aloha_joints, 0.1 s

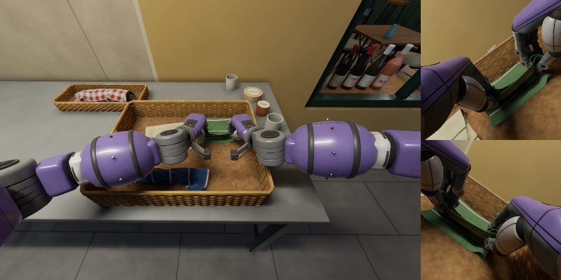R joints 103 44 -104 110 -2 -52 97, 586 -80 35, 41 15 -90, 88 19 43, 0, tips 16 43 122, 21 57 125, 4 55 124, -13 53 122. L joints 84 36 -80 107 0 -56 77, 588 26 36, 41 -15 -90, -88 21 -43, 0, tips 16 -41 125, 22 -54 127, 4 -50 126, -12 -45 120. Torso joints 388. Base. Head 0 49. Camera 178 0 465, 66 0 -75, 0 -100 0
[1.464, 0.622, -1.403, 1.862, 0.006, -0.983, 1.350, 0.00, 0.016, -0.041, 0.125, 0.022, -0.054, 0.127, 0.004, -0.050, 0.126, -0.012, -0.045, 0.120, 1.790, 0.763, -1.821, 1.915, -0.028, -0.903, 1.701, 0.00, 0.016, 0.043, 0.122, 0.021, 0.057, 0.125, 0.004, 0.055, 0.124, -0.013, 0.053, 0.122, 0.388, 0.000, 0.000, 0.000, 0.001, 0.850]

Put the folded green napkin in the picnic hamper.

[1.459, 0.620, -1.403, 1.855, -0.001, -0.978, 1.352, 0.00, 0.017, -0.052, 0.120, 0.020, -0.046, 0.124, 0.004, -0.050, 0.124, -0.013, -0.051, 0.121, 1.782, 0.761, -1.819, 1.909, -0.035, -0.901, 1.703, 0.00, 0.016, 0.045, 0.121, 0.021, 0.054, 0.123, 0.004, 0.056, 0.124, -0.013, 0.056, 0.122, 0.388, 0.000, 0.000, 0.000, 0.002, 0.849]
